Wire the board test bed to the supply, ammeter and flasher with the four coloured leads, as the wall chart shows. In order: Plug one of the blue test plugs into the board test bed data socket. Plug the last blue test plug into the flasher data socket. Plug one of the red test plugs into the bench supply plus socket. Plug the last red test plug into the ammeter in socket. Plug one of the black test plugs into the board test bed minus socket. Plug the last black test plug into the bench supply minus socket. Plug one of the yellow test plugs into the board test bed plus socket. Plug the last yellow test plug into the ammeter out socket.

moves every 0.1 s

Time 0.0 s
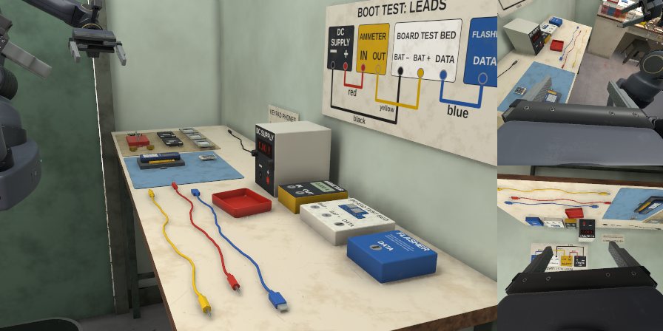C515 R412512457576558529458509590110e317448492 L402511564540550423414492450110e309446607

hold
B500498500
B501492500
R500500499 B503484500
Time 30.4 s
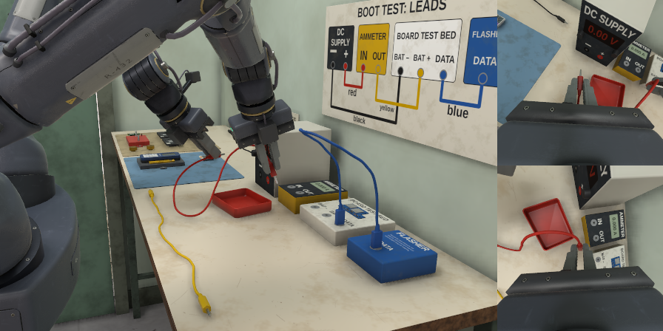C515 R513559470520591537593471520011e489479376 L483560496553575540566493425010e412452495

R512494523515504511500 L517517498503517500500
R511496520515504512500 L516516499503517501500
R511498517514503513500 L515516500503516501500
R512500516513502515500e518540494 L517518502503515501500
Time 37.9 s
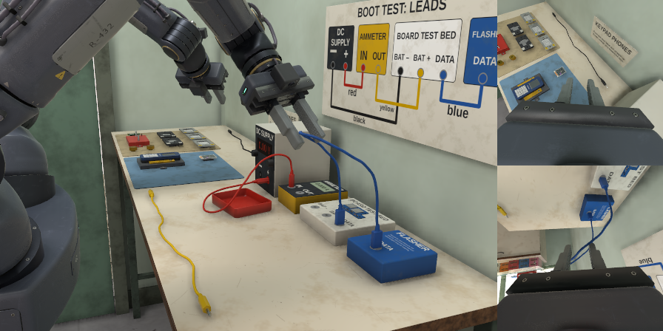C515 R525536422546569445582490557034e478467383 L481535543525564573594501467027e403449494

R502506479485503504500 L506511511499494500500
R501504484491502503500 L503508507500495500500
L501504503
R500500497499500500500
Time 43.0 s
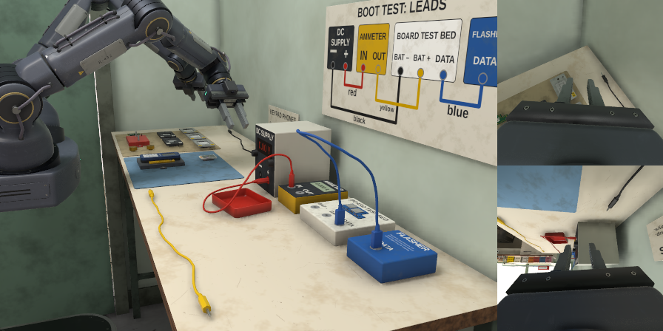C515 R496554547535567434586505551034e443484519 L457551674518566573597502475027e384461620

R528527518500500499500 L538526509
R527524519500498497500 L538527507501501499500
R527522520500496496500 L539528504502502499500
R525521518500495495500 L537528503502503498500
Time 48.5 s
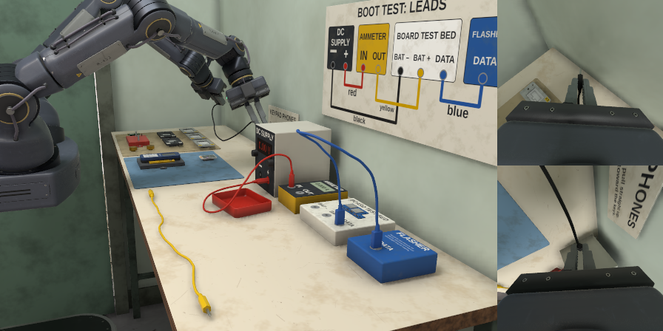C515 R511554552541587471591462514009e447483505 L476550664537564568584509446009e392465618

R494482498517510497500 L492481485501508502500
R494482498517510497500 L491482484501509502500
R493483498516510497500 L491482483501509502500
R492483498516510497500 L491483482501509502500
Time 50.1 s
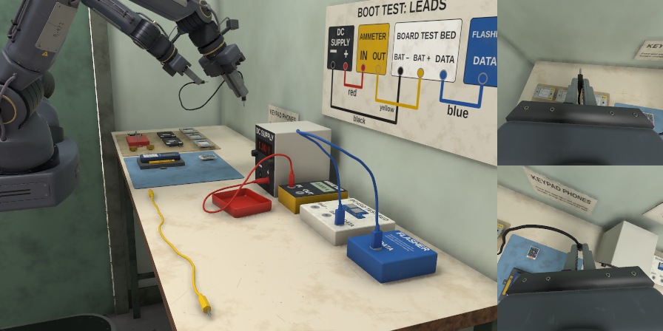C515 R497531547550582528567484427009e424460469 L459529632562563547542523412009e359448614

R488490494515511502500 L487491477502510502500
R488490493512509502500 L487491476502508501500
R488491493509506501500 L487492477501506501500
R492494495 L491494486
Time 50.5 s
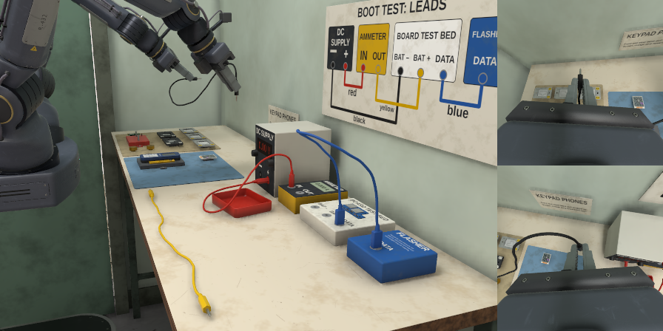C515 R492527544553577536557499418009e416456465 L454526622566563541531526409009e351446613

L496497495500501500500
hold
hold
hold
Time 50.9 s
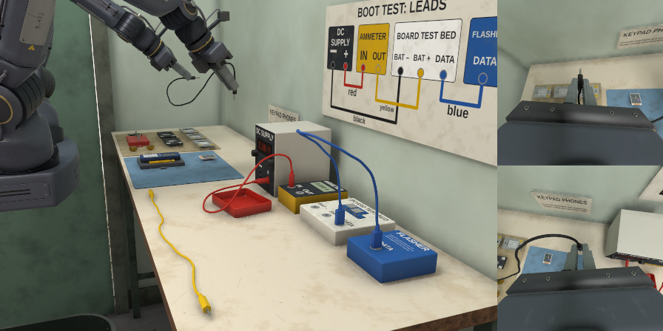C515 R492527544553577536556500417009e415455464 L454525621566563540530526408009e350446613

hold
hold
B500498500
B500492500
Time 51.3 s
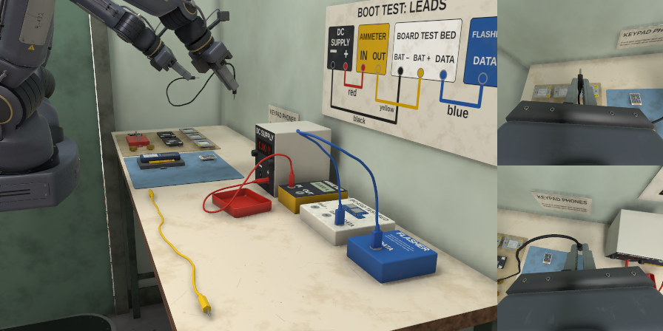C515 R492527544553577536556500417009e415455464 L454525621566563540530526408009e351446613

B500482500
L500499497 B501472500
B501463500
B501455500
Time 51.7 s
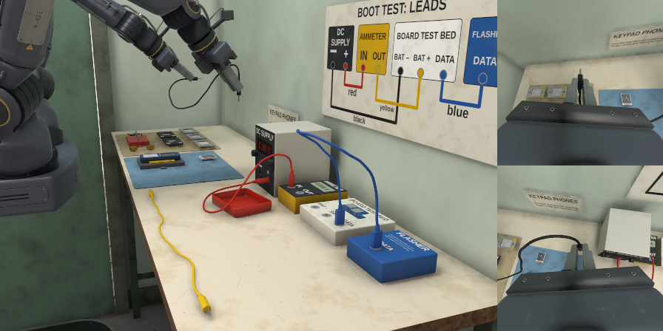C515 R495527534553577536556500417009e419455454 L457525611566563540530526408009e354446603

B500448500
B501441499
B501436499
B501433500
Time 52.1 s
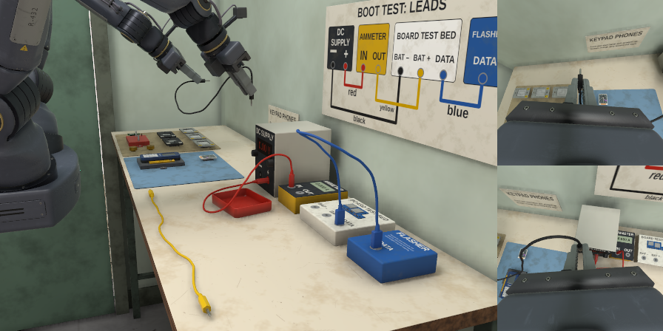C515 R503527511553577536556500417009e427455432 L466525588566563540530526408009e363446580

B501429500
B501428499
B501428499
B501429500
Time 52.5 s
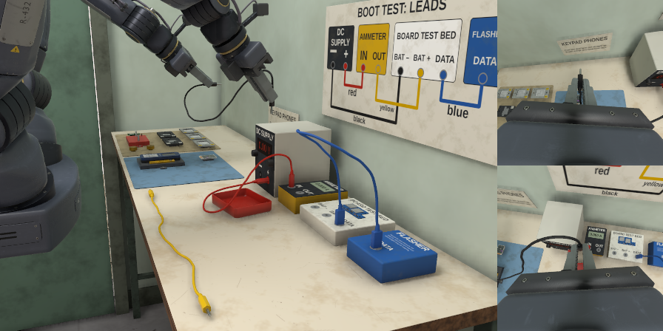C515 R514527483553577536556500417009e437455403 L476525560566563540530526408009e373446552

B501433500
B501438500
B501443500
B501449500
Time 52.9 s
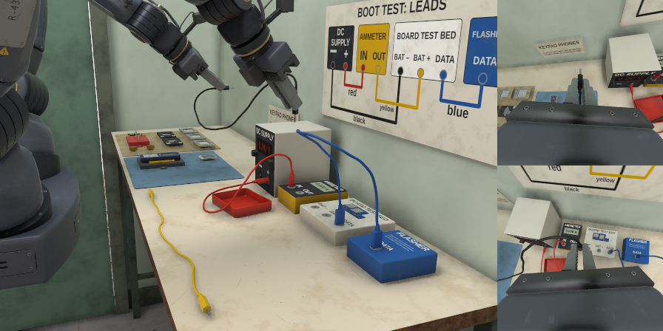C515 R523527457553577536556500417009e446455378 L485525534566563540530526408009e382446527

B501455499
B501465499
B500473500
B500484500
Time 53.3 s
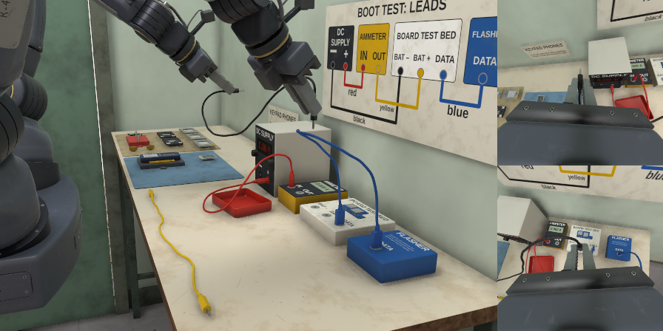C515 R529527442553577536556500417009e451455363 L491525519566563540530527408009e388446512

B500493500
hold
hold
hold
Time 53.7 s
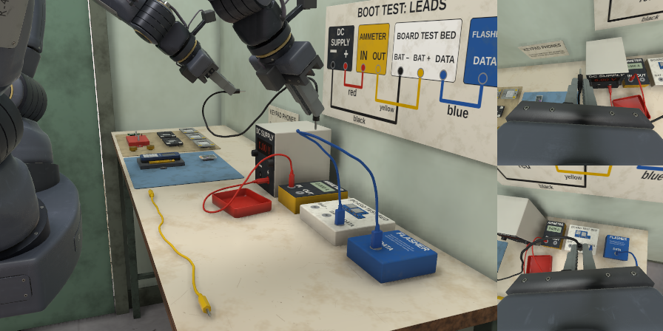C515 R529527441553577536556500417009e452455362 L491525518566563540530526408009e388446510

hold
hold
R502508513500502500500 L498515492
R505518526500504499500 L497532484
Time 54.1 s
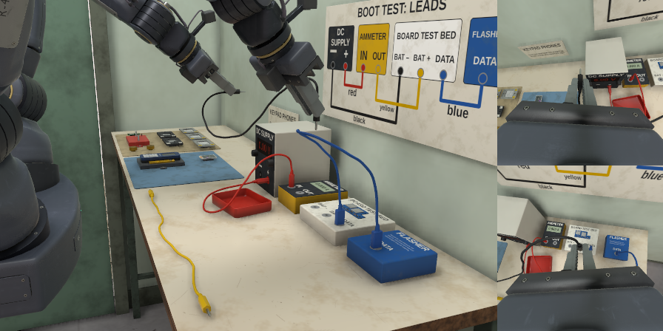C515 R529528442553577535555500417009e454456363 L491527517566563540530526408009e390446510

R507528531 L498546482
R506532528 L497552484
R504537522 L497556487
R502540516 L499556491
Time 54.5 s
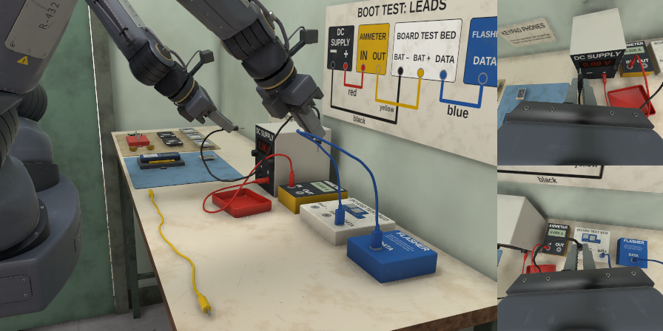C515 R532542454555577534553500415009e465461374 L491549510566563540530527408009e408450509

R500543511501498500500e523517517 L502557494
R500545509500497501500 L506555497
R500540505500497501500 L514541501
R499534503 L518529505
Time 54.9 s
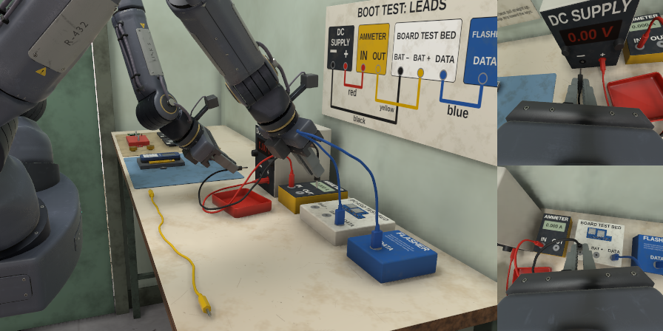C515 R533560459553577536556500417009e474468381 L494571509566563540530526408009e431464510

R498518500 L512512504
hold
hold
L499499500
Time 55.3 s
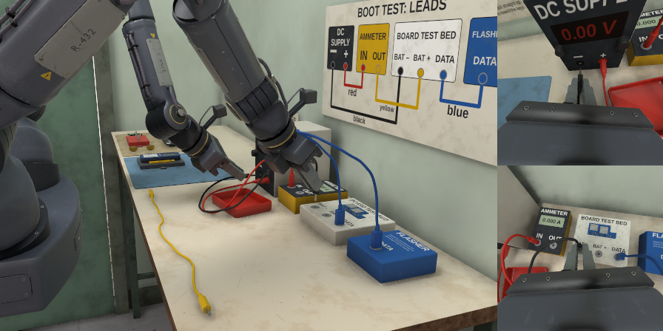C515 R533565459553577536556501417009e476470382 L497575510566563540530526408009e434467510

R500500500
R500504501 L504500502
R499508502 L507499504
R499508502 L507499504
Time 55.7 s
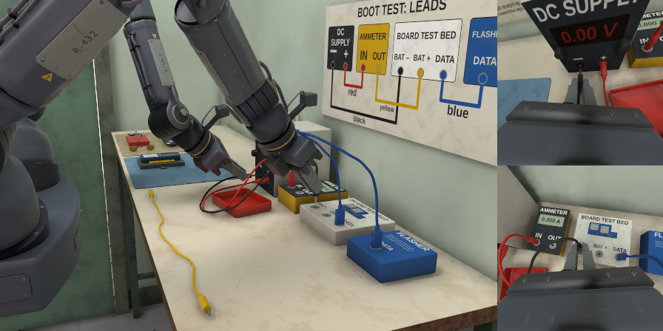C515 R533567459552577536556501417009e477471383 L499575510566563540530526408009e435467510

R499506501 L505499503
R499504499 L504500501
R499504499 L504500501
hold
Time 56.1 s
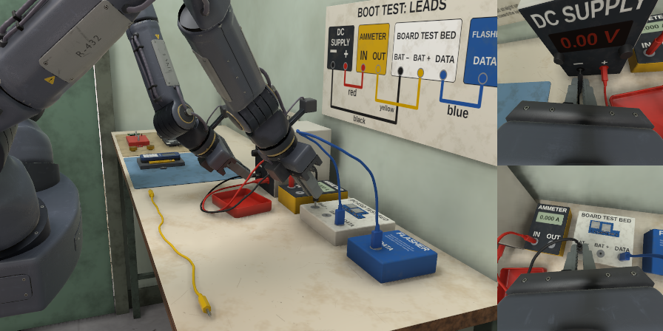C515 R533569459552577536556501417009e478472383 L501575511566563540530526408009e435468510

R500501500
hold
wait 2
R500505500 L504499502
R500509500 L509499503
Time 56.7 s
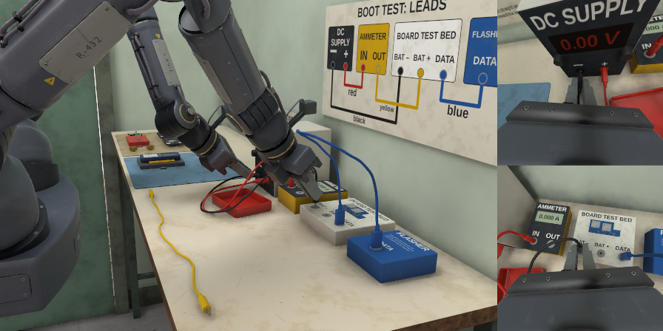C515 R533570459553577536556501417009e479473384 L502575512566564540530526408009e435468510

R500512500 L511499504
R500512500 L511499504
R500514500 L512499505
R500515500 L511499504
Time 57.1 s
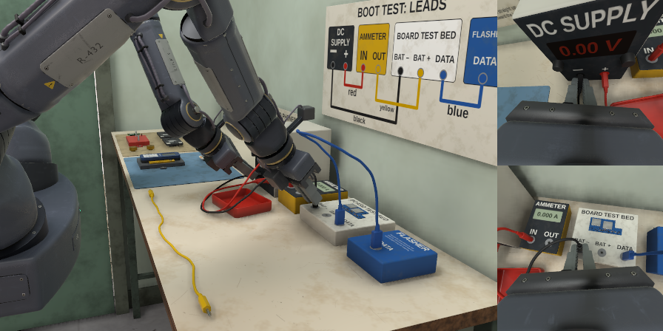C515 R533572459554576537556500417009e480475384 L504575512565564540530526408009e436468510

L510499504
hold
R500508500 L507499502
R500504500 L503499501
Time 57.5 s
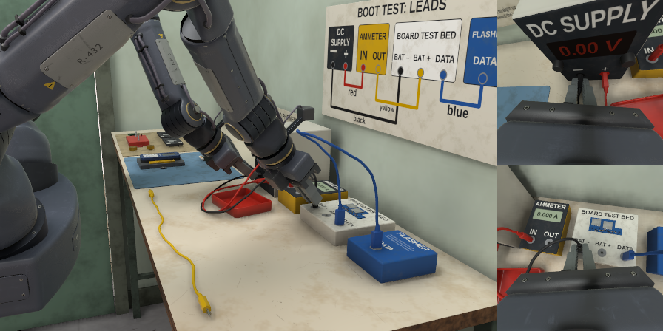C515 R533572459554576537556500417009e481475384 L504575512565564540530526408009e436468510

R500501500 L500499500
R500499500 L499499499
R500498500 L498499499
hold
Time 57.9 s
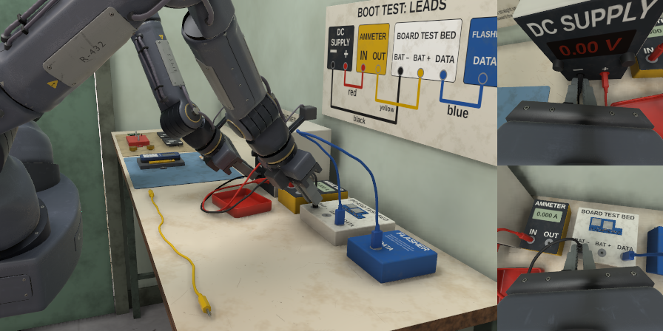C515 R533572459552577536556501417009e480474384 L504575512566563540530526408009e436468510

hold
R500498500500500499512 L499499499500500500512
hold
hold
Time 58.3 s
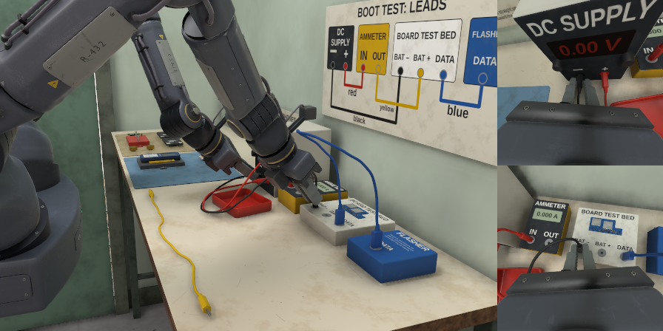C515 R533572459553577536556500417017e480474384 L504575512566564540530526408021e436468510

hold
hold
hold
R498499499 L497497499
R490492493 L487489493
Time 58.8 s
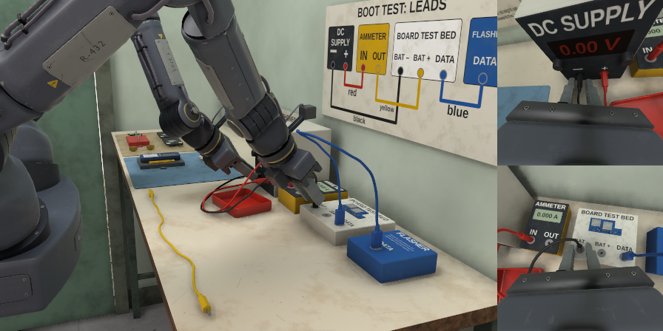C515 R533572459553577536556500417021e480474384 L503574512566564540530526408021e435468510

R480483486 L475481486500500500503
R471474477 L467477481500499501500
R468470473 L465480481500497502500
R470471472498500500500 L465496483500493506500
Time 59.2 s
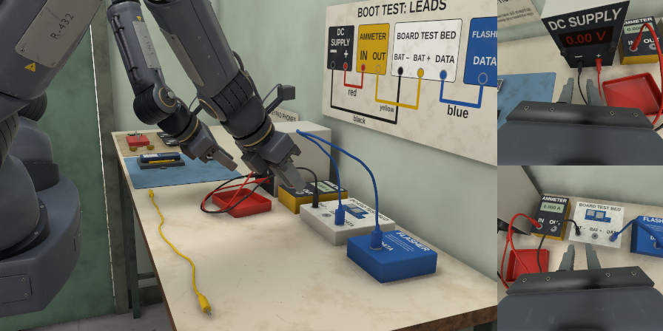C515 R521561450553577536556500417021e470464376 L490566504564565542532527409024e427459506

R475475473496498500503 L466512488501488509500
R480482474491496499500 L470518494501486510500
R483486475486494498500 L472515497502485509500
R484489477483493498500 L475510498503487507503
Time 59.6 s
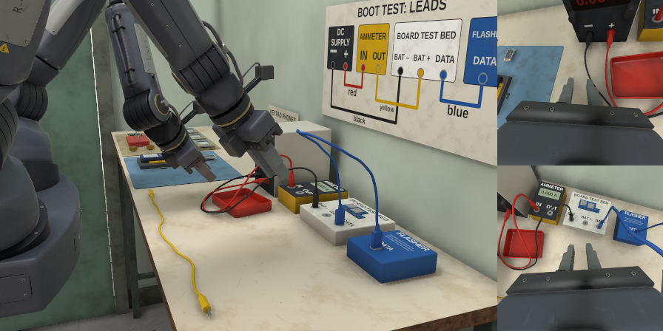C515 R513553439553580528561486422024e456455371 L477573502545571554546534418024e431460499

R486492477482493498500 L477507498503488505500
R487494478482492499500 L479504500503488504500e508506494
R486495478481491500500 L480502501503488503500
R486497478482492501500 L480500501503488502500
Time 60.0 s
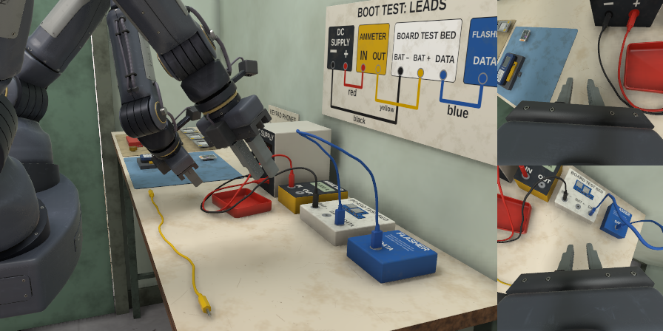C515 R508551429551585512570467436024e449452369 L469574502531570564557540428027e434462495

R486498478482492501500 L481499500503488501500
R486499477482491502500 L481498500503488500500
R486500477482491503500 L482496500504488499500
R486501477483491503500 L483495499504489499500
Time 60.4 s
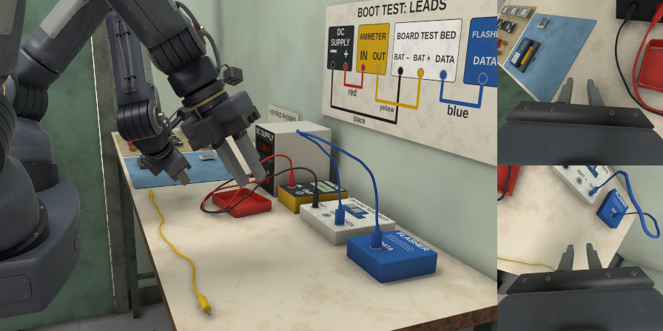C515 R502551420548588496578455456024e446450368 L461573502520567572568543441027e436463492

R486502478483491503500 L484495499503489498503
R486503478483492504500 L484495499503488497500
R487504479483492505500 L485494498503488496500
R487505480484491506500 L486494497503489496500
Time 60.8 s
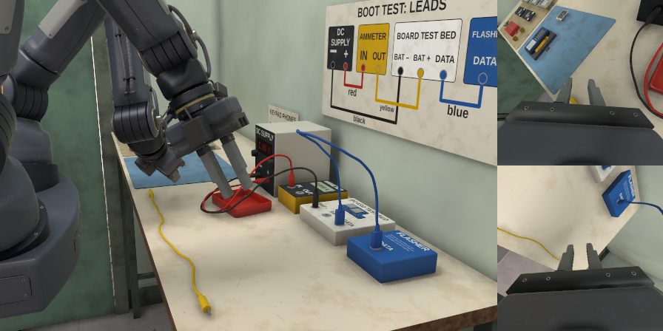C515 R497553411544588480585453478024e445450368 L455571501510563577579542455030e437464488

R487505480484491507500 L487494497502489495500
R487507480484491507500 L488494496502489494500
R488508481484491508500 L488494495502489493500
R489509482485492508500 L489495495501490493500
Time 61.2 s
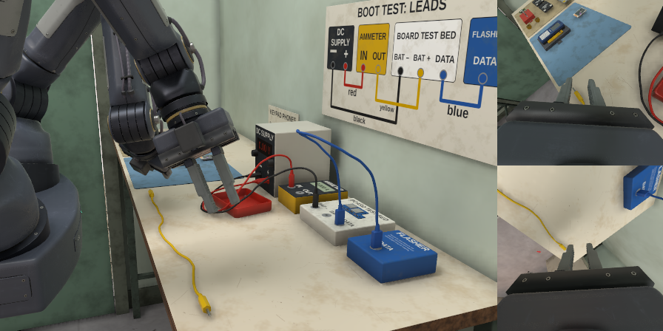C515 R492556402537586466592460500024e448451370 L450569499503561580588535469030e437463485

R489509483485492508503 L490495494501490492503
R489510484485492509500 L491495493500490492500
R490510485485492509500 L492496492500491491500
R491511486486492510500 L493496492499491491500
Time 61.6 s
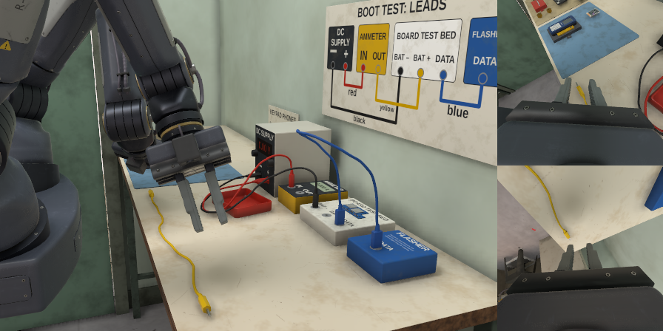C515 R488560396531582452595474518027e454454373 L447567496500560580596524482033e435462482

R491511486486492511500 L493497492499491490500
R492512486486492511500 L494500491498490488500
R493514487487492510500 L495503491497490487500
R495516488490494509500 L497508494497492489500
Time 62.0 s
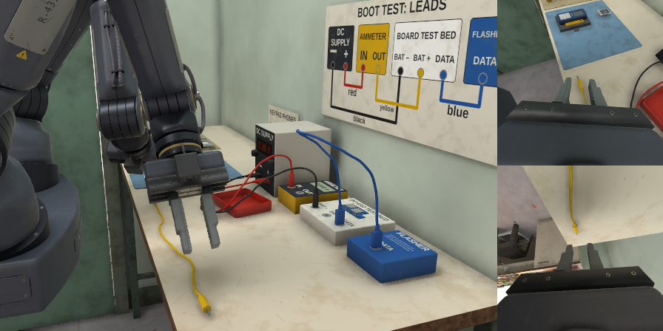C515 R485566390525576440594494532027e463458378 L445567492499563578600506496033e434461480

R496516490493496506500e520515506 L498511497498494492500
R498510494 L498508499499497495500
R499504498 L499503500499499498500
R499499500500500500500
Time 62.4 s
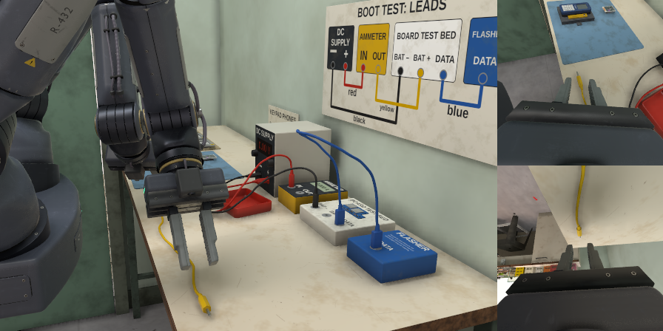C515 R485570388524574437594499535027e468462380 L445570492500564577600501499033e435462479

hold
R499499500
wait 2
L499499501
L499500501
hold
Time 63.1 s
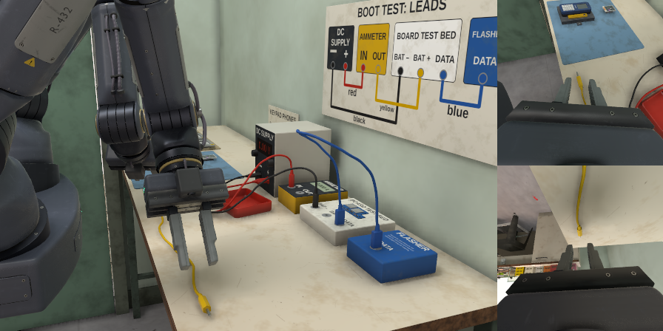C515 R485570388523574437594500535027e468462380 L445570492500564576600501499033e435462479

hold
hold
R501509495 L499508508500501500500
R503518490 L500516514500503500500
R504520491500501500500 L500519514500503500500
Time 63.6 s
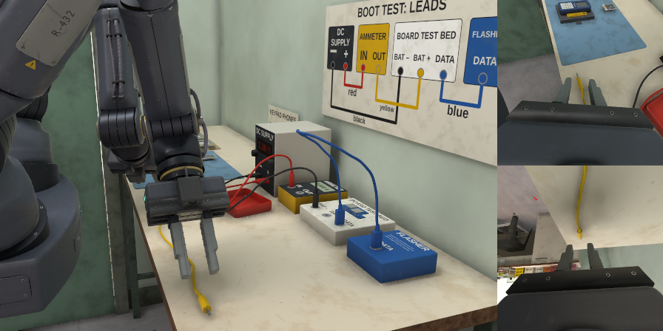C515 R485574386523574437594500535027e471465380 L445574495501564576600501498033e437464479

R503518493 L499517510
R501516496 L499516506500501499500
R500514498 L500514503
R499508500 L499509502
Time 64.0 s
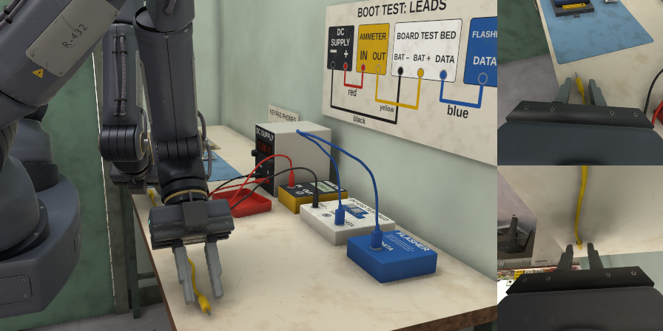C515 R487581383523574437594500534027e476470381 L445581498503564577600500496033e442469477

R499502500
hold
R499500500500500500473
hold
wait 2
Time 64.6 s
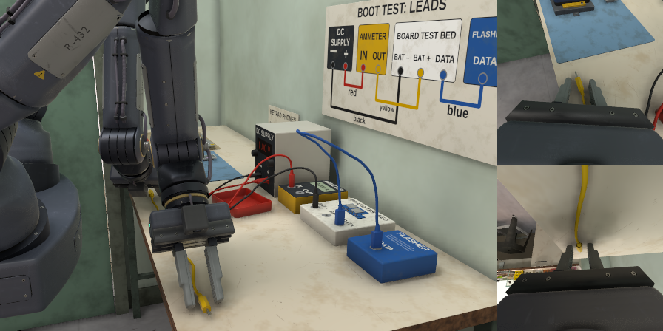C515 R487582383523574437594500534027e476470382 L445581498503564577600500496033e443469477

hold
hold
hold
hold
L499501500500500501467
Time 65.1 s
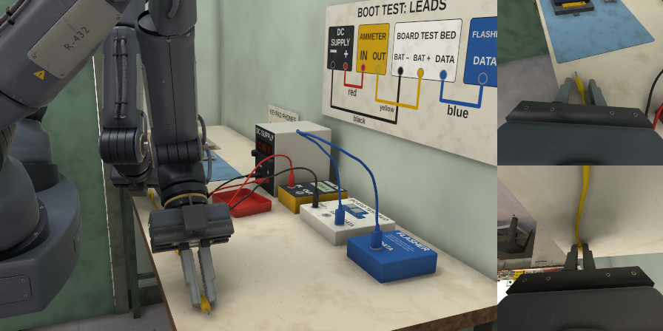C515 R486582383523574437594500534009e476470382 L445581498503564577600500496033e442469477

hold
hold
L499501500499500500500
hold
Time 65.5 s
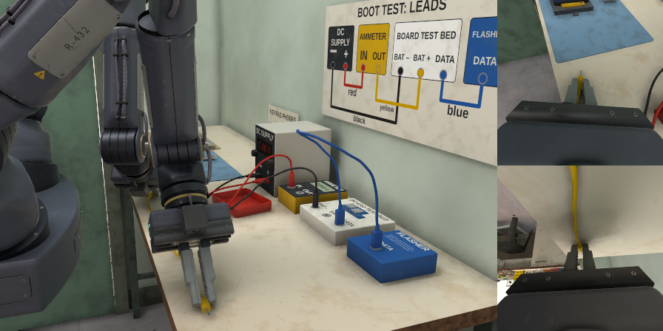C515 R486582383523574437594500534009e476470382 L446581498504564577600500495009e443469477

L497501501
hold
hold
R500490502 L499484500
R501480503 L501466499
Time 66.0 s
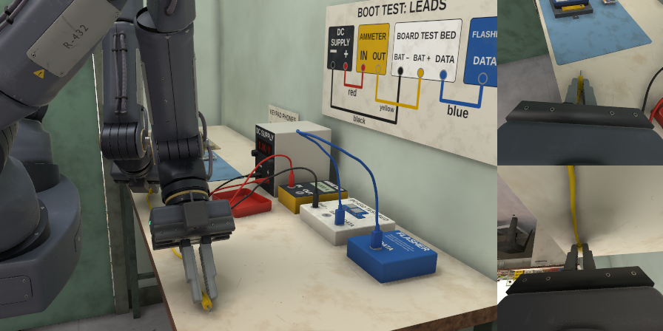C515 R487579384523574437594500534009e475469381 L446577498503564576600501496009e441467478

R502476506503501498500 L504452497499499496500
R504478510506502496500 L506447496499499492500
R506481514510504493500 L510446496498498487500
R506485517513506491500 L512449496497497484500
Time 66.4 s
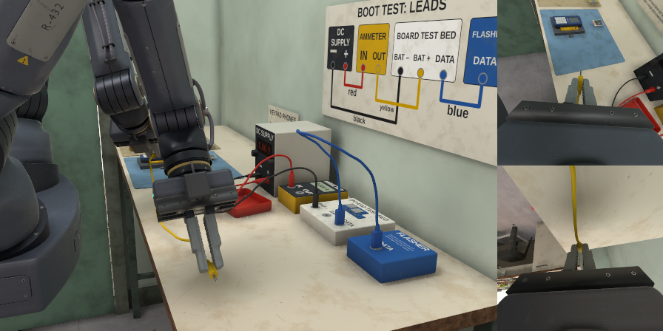C515 R489571388526579444595489529009e467462377 L450556496510566574599487498009e422453486

R506489518514507491500 L513454495496496482500
R507491519514506491500 L514458495496496482500
R507493520515506492500 L515461495494496482500
R507494521515506492500 L517463495493496482500
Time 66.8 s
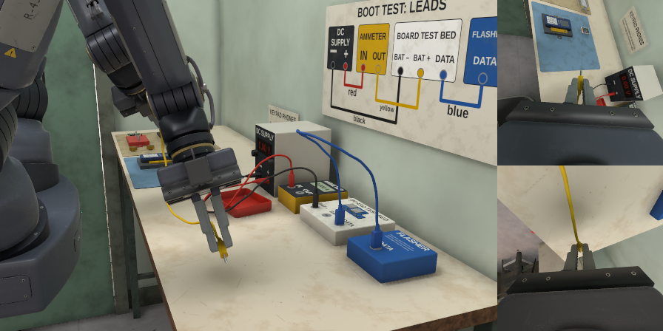C515 R492567396532586459595473516009e460457373 L456538494523568570592462506009e405445494

R507494522515507493500 L518463494492496482500
R507495523515507493500 L520465494492496483500
R507496524515507493500 L524467494491496483500
R507496525515506494500 L527470494490496484500
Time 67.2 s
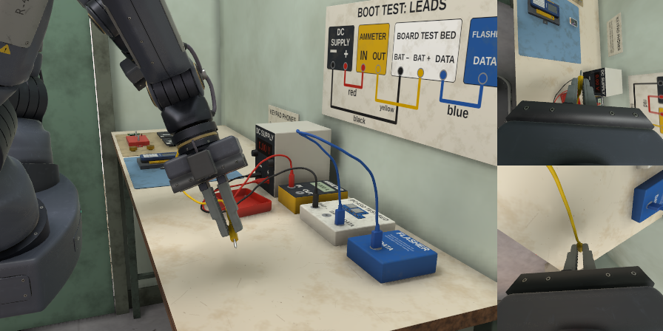C515 R495566406537589474592461500009e457455372 L465524491536569563580442518009e394444499

R507497526515506495500 L529474493489496485500
R508497527516507495500e502502498 L532477493488496485500
R508498526515507495500 L534484493488496486500
R508498526515507495500 L536489493487495486500
